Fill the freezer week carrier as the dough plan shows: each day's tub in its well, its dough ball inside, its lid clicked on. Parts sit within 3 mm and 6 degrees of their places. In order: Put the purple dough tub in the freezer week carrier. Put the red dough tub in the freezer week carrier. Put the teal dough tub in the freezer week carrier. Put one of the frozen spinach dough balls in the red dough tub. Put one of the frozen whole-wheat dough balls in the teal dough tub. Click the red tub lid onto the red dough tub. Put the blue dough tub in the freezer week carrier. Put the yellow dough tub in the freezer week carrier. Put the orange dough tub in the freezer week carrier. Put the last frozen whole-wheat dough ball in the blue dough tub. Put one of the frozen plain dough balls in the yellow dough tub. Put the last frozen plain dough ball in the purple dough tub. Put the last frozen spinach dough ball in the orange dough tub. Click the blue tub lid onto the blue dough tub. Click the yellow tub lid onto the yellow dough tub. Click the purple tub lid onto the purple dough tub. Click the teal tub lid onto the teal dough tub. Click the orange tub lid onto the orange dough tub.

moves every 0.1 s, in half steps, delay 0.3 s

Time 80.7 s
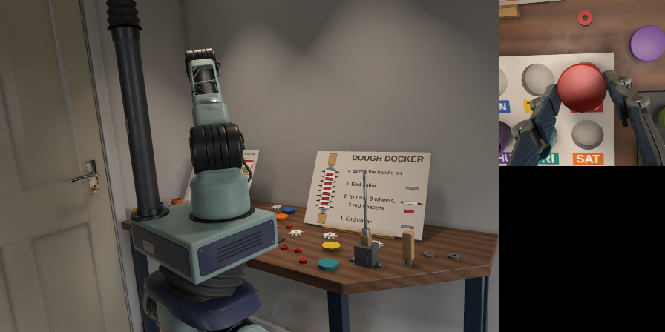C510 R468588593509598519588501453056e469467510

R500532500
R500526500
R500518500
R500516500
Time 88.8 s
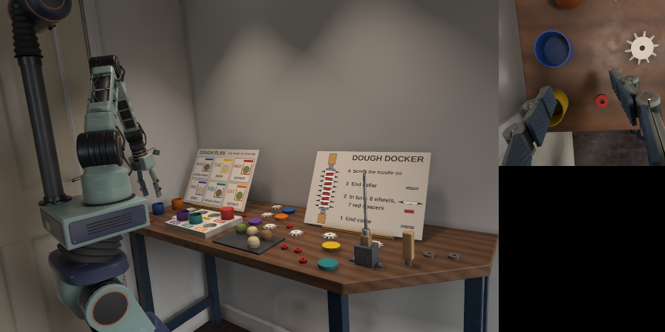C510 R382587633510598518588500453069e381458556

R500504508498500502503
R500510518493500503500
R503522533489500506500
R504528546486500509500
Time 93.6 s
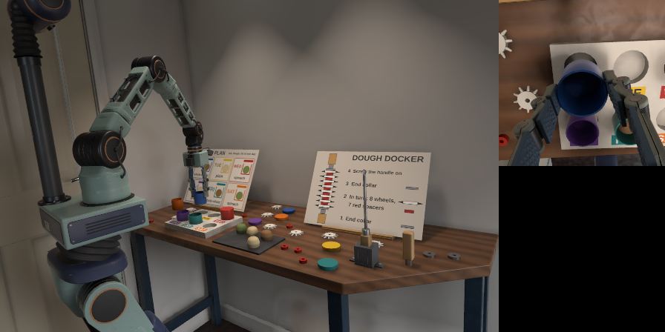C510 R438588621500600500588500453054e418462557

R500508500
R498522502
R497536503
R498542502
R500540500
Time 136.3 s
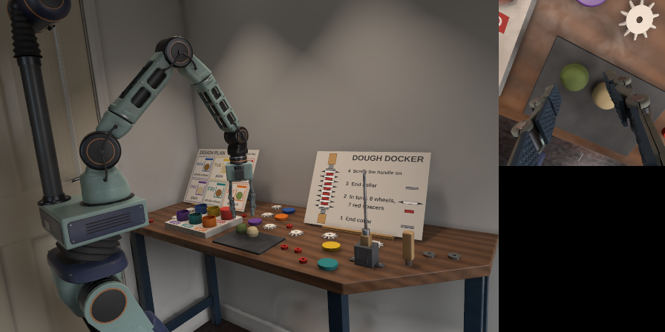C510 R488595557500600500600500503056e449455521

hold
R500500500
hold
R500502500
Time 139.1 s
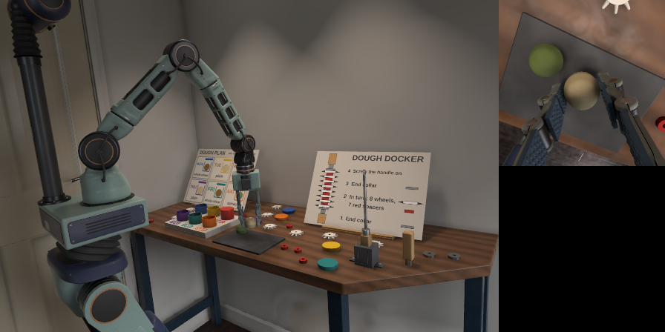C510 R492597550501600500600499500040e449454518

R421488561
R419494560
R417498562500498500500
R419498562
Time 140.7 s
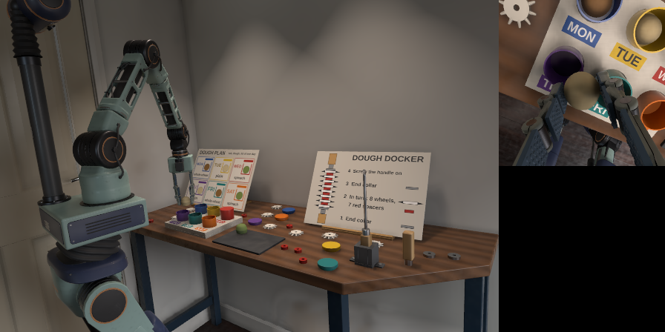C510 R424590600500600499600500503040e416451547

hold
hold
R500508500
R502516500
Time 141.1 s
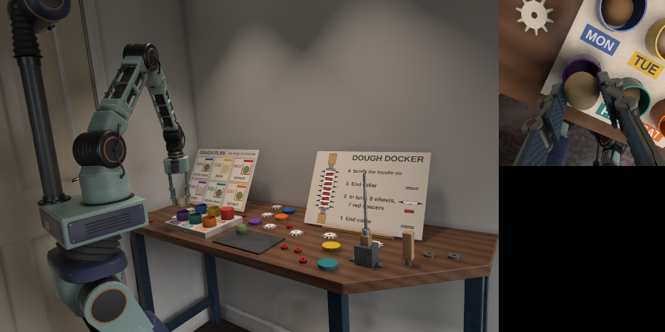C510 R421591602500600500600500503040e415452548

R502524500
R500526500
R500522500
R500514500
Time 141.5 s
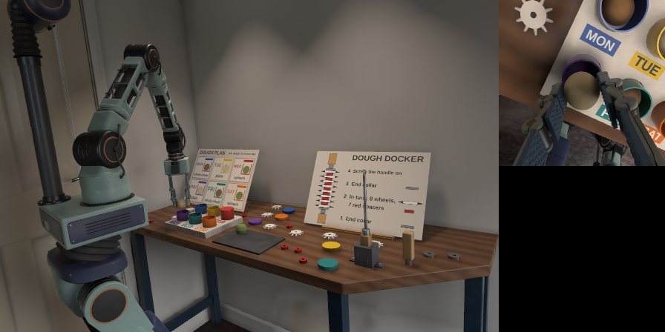C510 R421593602500600500600500503040e416453549

R500506500
R500504498500500498540
R500502498500500498540
R500500500500500500540
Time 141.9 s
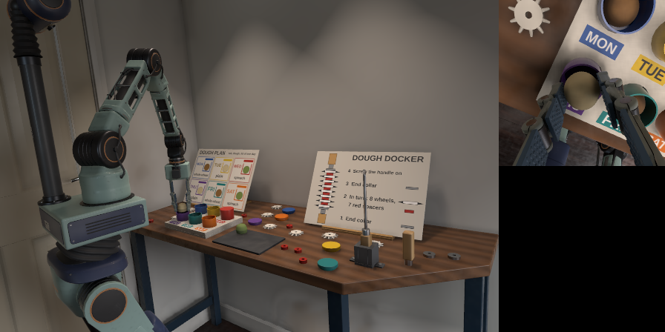C510 R421597602500600500600500503040e417456552

R500498502500500500531
R500500500
hold
hold
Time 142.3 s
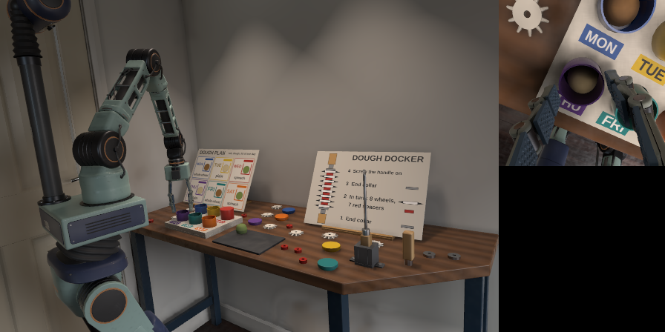C510 R421598602500600500600500503066e416456552

hold
R502488498
R510476494500500500472
R531474478
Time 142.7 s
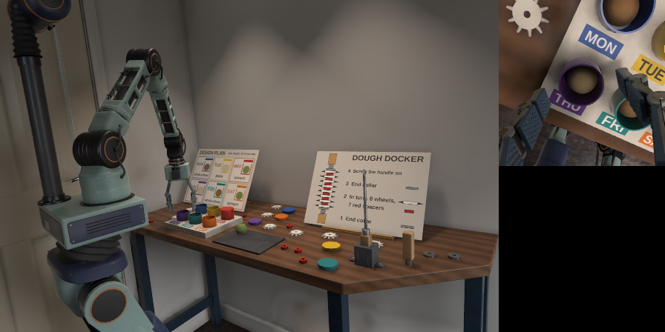C510 R421598602500600500600500503084e416456552

R554480461
R573488448500502502500
R580496444
R582502442500502500500
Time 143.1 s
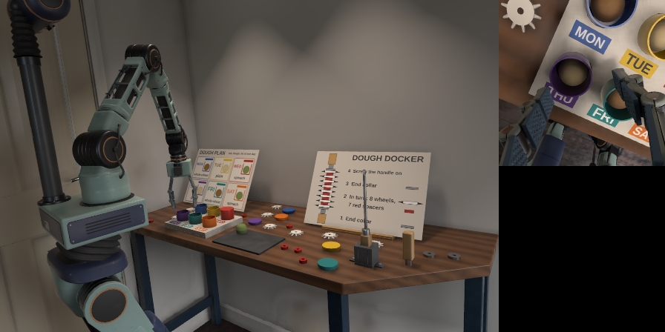C510 R428593598500600500600500503064e419452546

R585504441
R583506440
R582506444
R582506442498502500500
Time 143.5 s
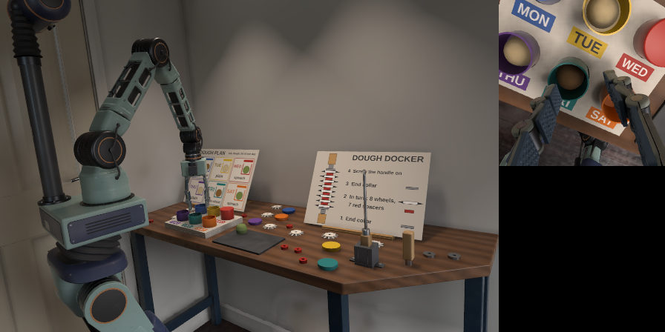C510 R444592587500600500600500502056e426451540

R583506440
R583506440
R580506444500502498500
R575510447
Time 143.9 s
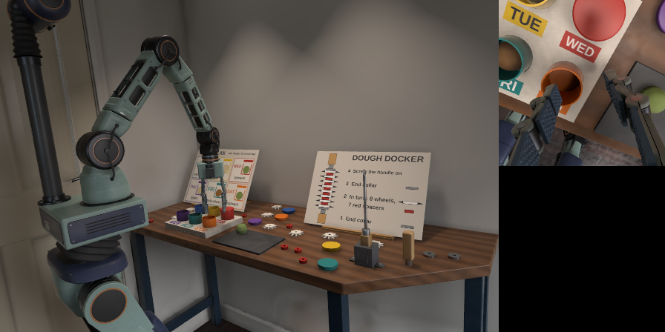C510 R462594574499600500600501501056e435451532

R565512455
R548514466
R531512480
R512506490
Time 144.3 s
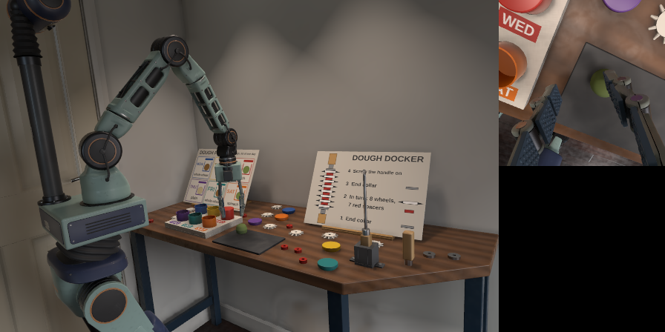C510 R479596562499600500600501500056e444453525

hold
R500500500
hold
hold
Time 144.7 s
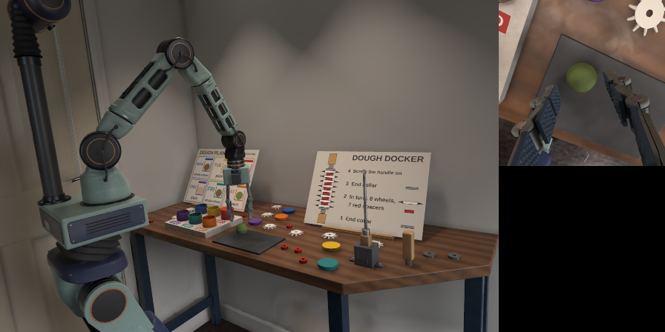C510 R484598558500600500600500500056e449456522

hold
R500512500
R498528500
R498540500
R500542500
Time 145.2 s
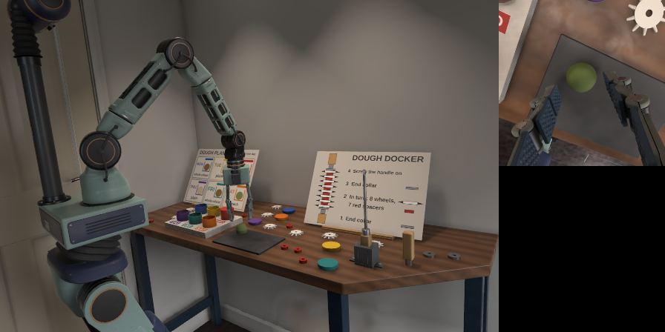C510 R484598558500600500600500500056e449456523

R500536500
R500526500500500500484
R500518500
R500512500
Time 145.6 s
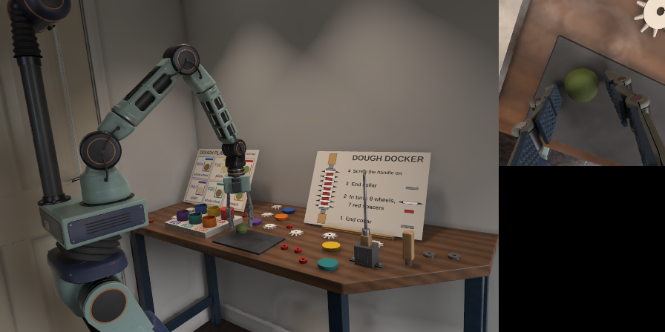C510 R484606558500600500600500500056e452460525

hold
hold
hold
hold
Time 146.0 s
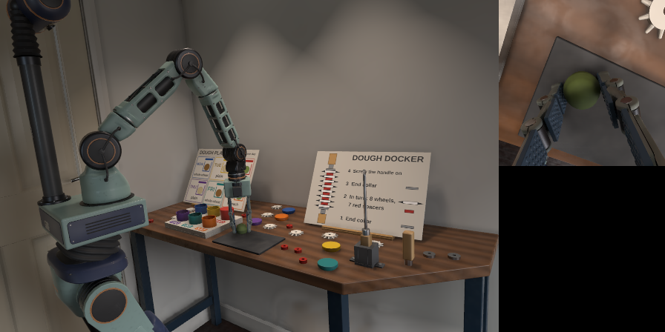C510 R484609558500600500600500500041e454463527

hold
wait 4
R498486500
R498468500
R495450503
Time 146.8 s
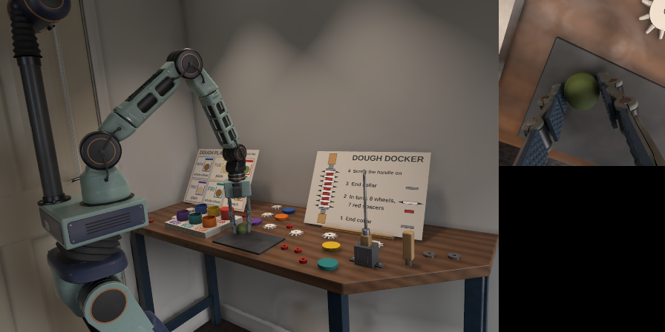C510 R484610558500600500600500500040e454463527

R495462503
hold
hold
R500500500
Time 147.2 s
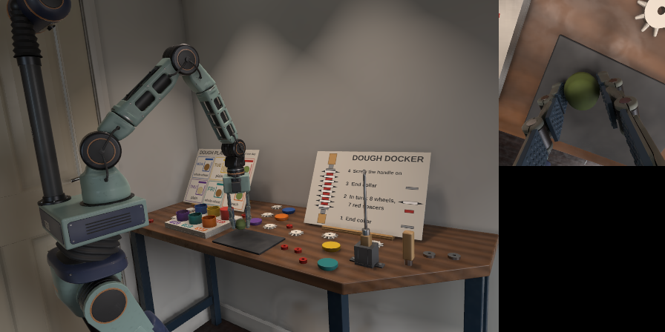C510 R484603558500600500600500500040e451459525

hold
hold
R490494506
R477488513
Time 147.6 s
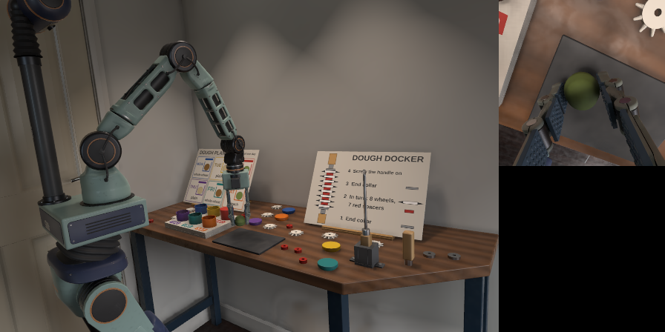C510 R483602559500600500600500500040e450458524

R454478525500498500500
R437470535
R423464543500498500500
R419464544500498500500
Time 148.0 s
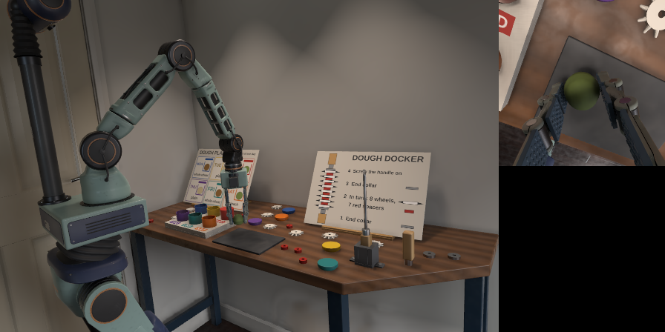C510 R481600560500600500600500500040e448457525

R421470544500498500500
R427478541
R444492531500498502500
R466502517
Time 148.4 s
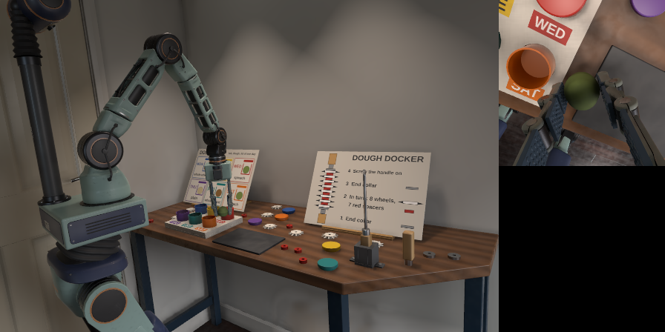C510 R463592569501600500600499502040e434449529

R486504507
hold
R500500500
hold
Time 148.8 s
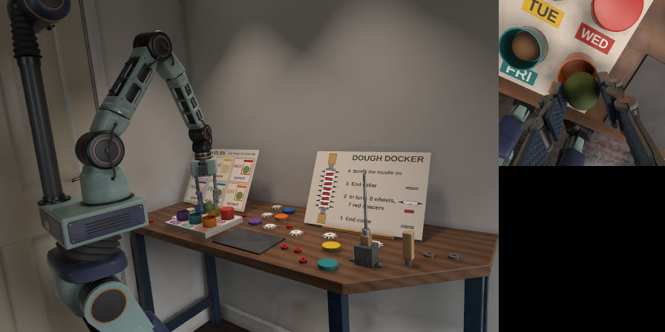C510 R453591575500600500600500503040e430448531

hold
R500506502
R498514502
R498522502
R500526500
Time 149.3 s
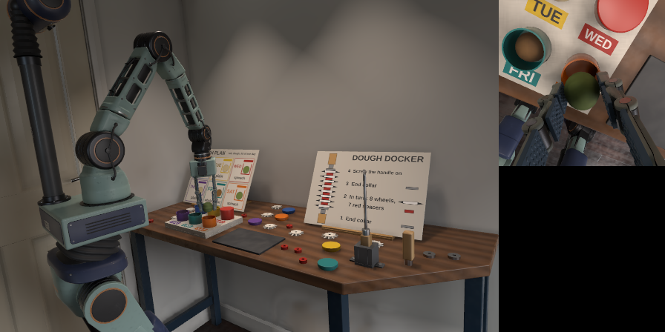C510 R452591575500600500600500503040e431448532

R500522500
R500514500
R500508500
R500504500500500500540
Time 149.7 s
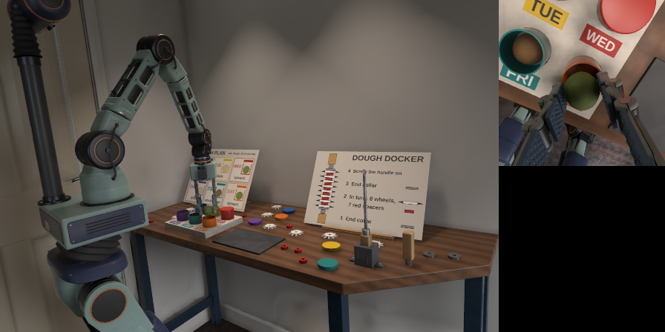C510 R452595575500600500600500503040e432450534

R500500500500500500540
R500500500500500500540
R500500500500500500540
R500500500500500500540
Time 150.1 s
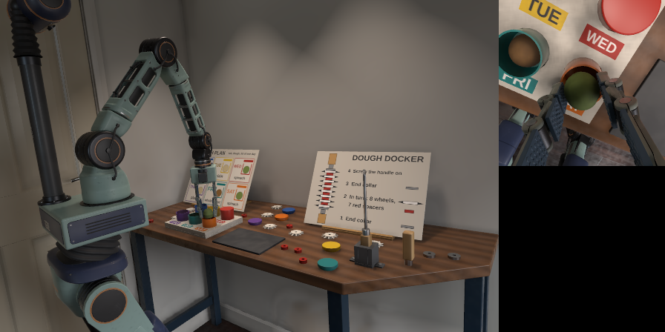C510 R452598575500600500600500503040e433452536

R500498500500500500536
hold
hold
hold
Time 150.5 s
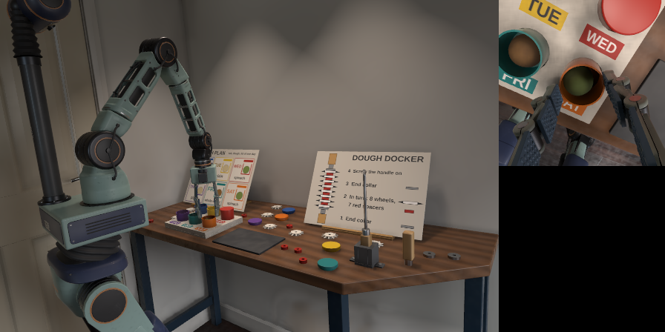C510 R452598575500600500600500503060e433452536

hold
R502500498500500500460
R504500499500500500460
R502500498500500500460
R500502498500500500460
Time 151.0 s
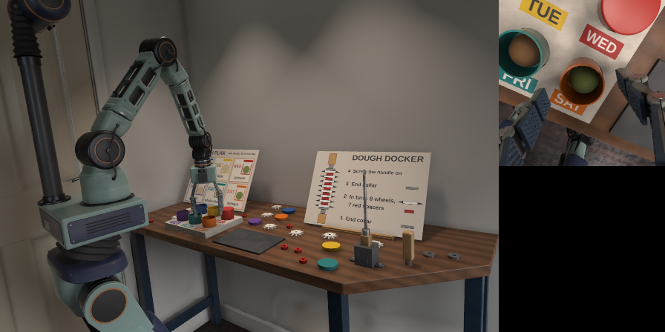C510 R452597575500600500600500503084e433451535

R500512500500500500460
R500520500500500500467
R500524500
R494530499
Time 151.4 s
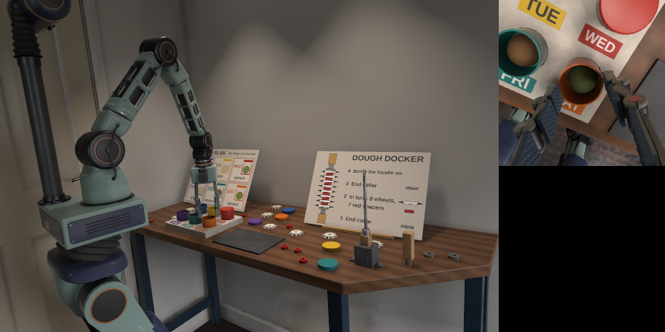C510 R453598575500600500600500503039e433452536

R485528501
R483528502
R481528502
R481526502
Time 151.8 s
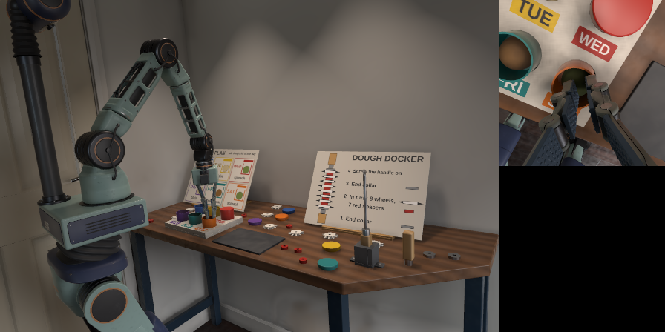C510 R454599575502600501600498503013e433452537

R483516502
R483506502
R484496500
R494486501499500504540
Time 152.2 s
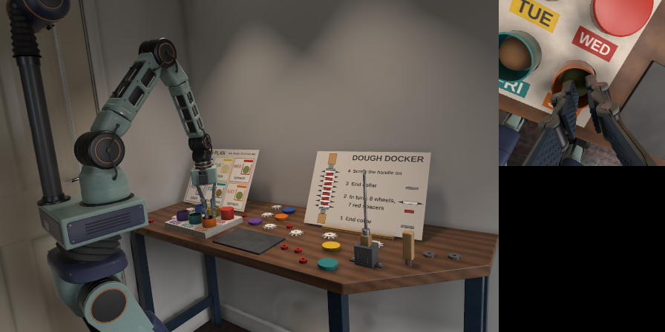C510 R454599575503600501600497502014e432452538

R500484500500500502540
R500492502502500502540
R500500500500500500540
R500500498500500500540
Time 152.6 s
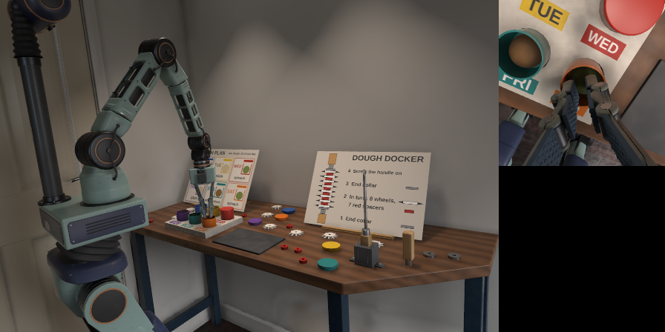C510 R451598576501600500600499503015e432451536

R500500500500498500533
R500500500
R500500500500500500500
hold
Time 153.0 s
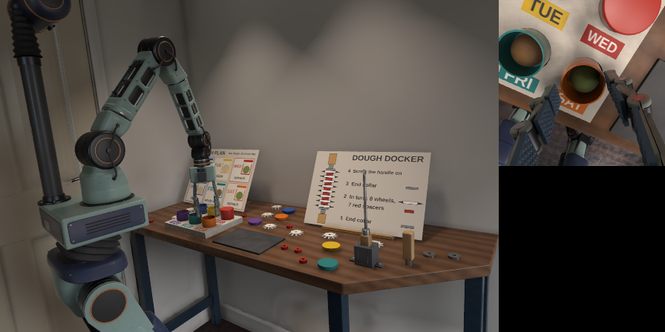C510 R451597576500600500600500503065e432451535

R500500500
hold
hold
R500502500500500500460
R500502500500500500460
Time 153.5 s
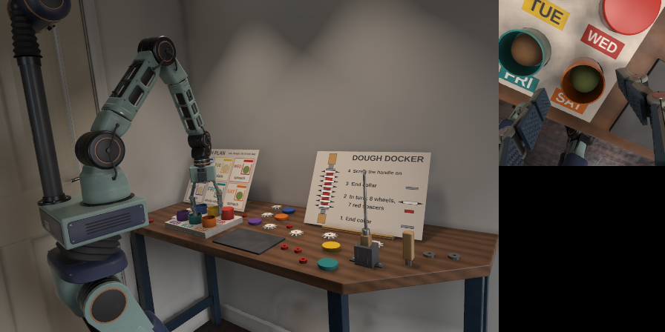C510 R452596576500600500600500503084e432451535

R500500500500500500460
hold
R500500500500500500460
R500500500500500500460
R500500500500500500460
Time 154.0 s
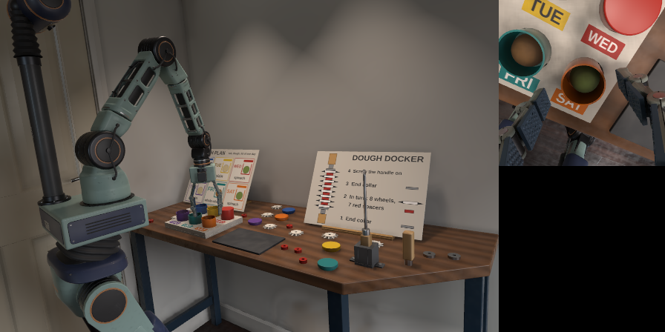C510 R452597576500600500600500503082e432451535

R500500500500500500467
hold
hold
R502500500
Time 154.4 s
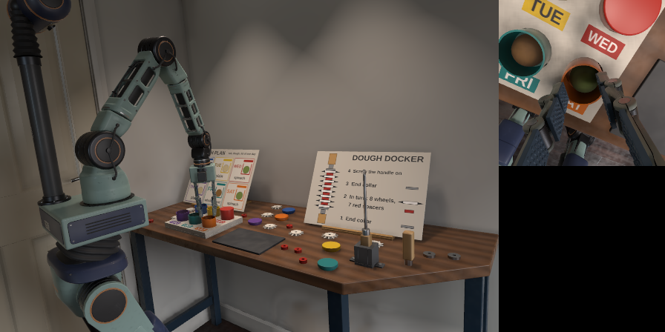C510 R452597576500600500600500503032e432451535

R504500499
R507508497
R504520499
R500526500
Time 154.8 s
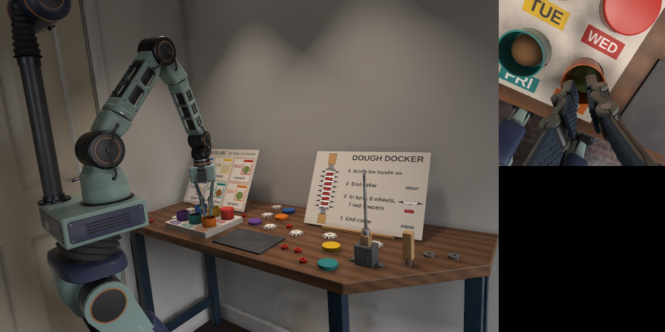C510 R452597576500600500600500503013e432451535

R498524500
R498516500
R496510501
R493508503
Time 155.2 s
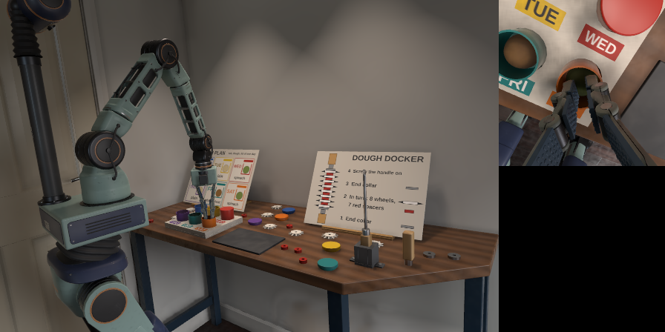C510 R452601575500600500600500503013e434454538

hold
R496498501
R498488500
R500478498
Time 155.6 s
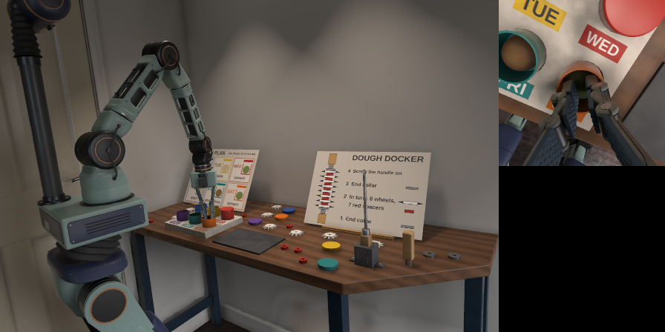C510 R452602576501600500600499503013e434454539

R500472500
R500478500500500500540
R500490500500500500540
R500498500500500502540
